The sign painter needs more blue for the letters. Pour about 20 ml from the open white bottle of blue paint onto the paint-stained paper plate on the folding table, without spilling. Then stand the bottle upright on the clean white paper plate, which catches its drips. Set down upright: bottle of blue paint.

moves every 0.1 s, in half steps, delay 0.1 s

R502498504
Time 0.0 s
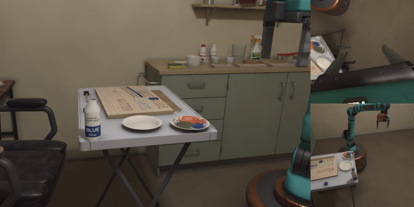C517 R569526410500600500525500403110

R496500511
R484504524499500503500
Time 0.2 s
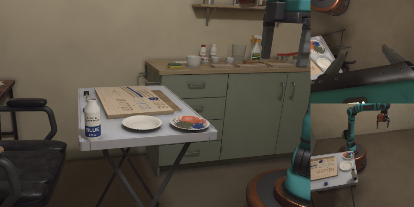C517 R569526410500600500525500403110

R468510542497500508500
R454518559496500511500
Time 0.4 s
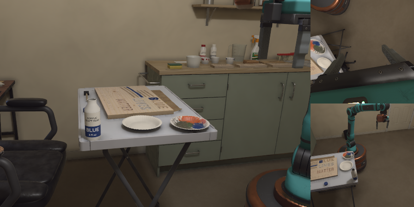C517 R567527412499600500525500403110

R443524575497500512500
R431530584497500514500
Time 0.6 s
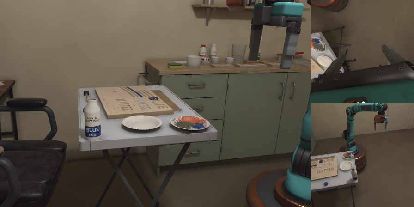C517 R563529418496600498525500403110

R425530589496500517500
R423532590497500519500
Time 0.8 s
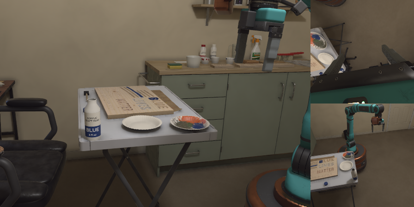C517 R556532425492600497525500403110

R423534590497502519500
R422534588497502519500
